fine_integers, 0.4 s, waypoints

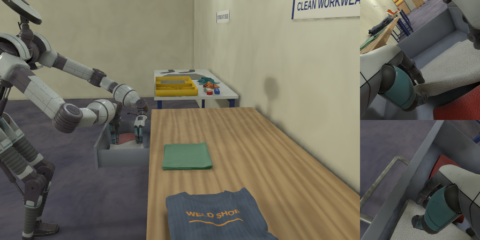R 559 73 693, -1 -27 -96, 1 96 -27, 26, tips 21 35 153, 30 81 154, 6 82 154. L 722 71 691, 0 -22 -97, 0 97 -22, 17, tips 22 -43 152, 30 -80 154, 6 -80 154. Base. Camera 846 -1888 1417, 7 95 -29, 100 -8 0
55900,7273,69297,-167,-31079,4204,2629,2127,3470,15327,2977,8120,15444,605,8159,15423,72246,7141,69099,-21,-31212,3548,1718,2180,-4263,15222,2989,-8016,15380,564,-8026,15406,0,0,0

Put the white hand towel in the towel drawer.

55986,6933,74603,-156,-31264,1824,2618,2191,3429,15313,2973,8112,15446,609,8192,15409,72351,6800,74429,-128,-31303,2060,1942,2199,-4150,15285,2986,-8117,15396,564,-8026,15506,-2,-12,0
